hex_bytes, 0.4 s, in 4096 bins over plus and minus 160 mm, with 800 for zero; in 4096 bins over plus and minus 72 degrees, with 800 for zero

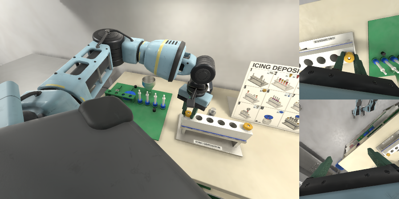R 425 104 -125, 0 100 0, -67 0 75, 110. L 166 395 340, 0 100 0, -75 0 66, 28. Base. Head 48 43. Camera 1409, 0 68 74, 100 0 0

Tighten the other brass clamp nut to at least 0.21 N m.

8008008008008008000007FE7FB800803801CDEDAC800800800800800
